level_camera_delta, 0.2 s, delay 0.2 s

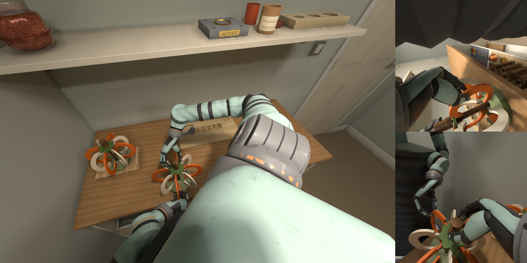R -99 558 307, 27 87 -41, -84 -1 -55, 37, tips 13 14 104, 18 64 106, 4 64 105. L -76 633 197, -15 68 72, -98 -2 -18, 1, tips 12 -30 105, 17 -44 105, 2 -43 105. Base. Head -57 49. Camera 749, 0 76 65, 100 0 0

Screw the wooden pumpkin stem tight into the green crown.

R499499499499483499501t501500500 L500500500500500500499t501486495i500506498m502509495 B500500500
